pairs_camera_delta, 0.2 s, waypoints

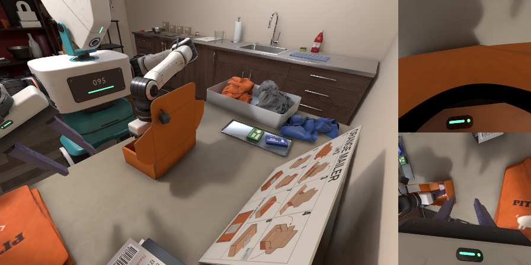R -285 61 422, 24 56 79, -70 66 -26, 60. L -163 87 670, -2 82 57, -55 47 -69, 55. Base. Camera 495, 2 -82 -57

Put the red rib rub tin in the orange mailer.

R: position x=+0 y=+0 z=+0 | L: position x=+0 y=+12 z=+8 rotation rx=-0.1 ry=+0.0 rz=+0.0 grip=-10 | base forward=+0 left=+0 turn_left=+0.0
